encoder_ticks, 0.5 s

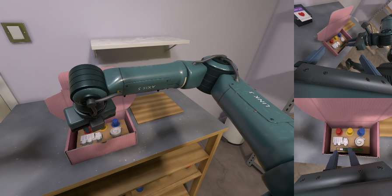R joints 101 18 -87 110 -107 86 78, 450 19 134, 48 13 -87, 26 -96 0, 31. L joints 77 60 -38 105 -64 84 -2, 443 197 282, 24 -73 -64, -83 -49 26, 110. Torso joints 285. Base. Head -21 31. Camera 113 -32 416, 80 -31 -51, -36 -93 0
3196,2256,1061,3303,832,3029,2931,31,2925,2731,1610,3240,1321,3006,2024,110,285,0,0,2048,1810,2400

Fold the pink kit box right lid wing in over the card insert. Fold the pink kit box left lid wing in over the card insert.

3199,2257,1060,3303,834,3028,2931,31,3151,2677,1306,3186,1354,2980,1940,110,284,0,0,2048,1810,2400
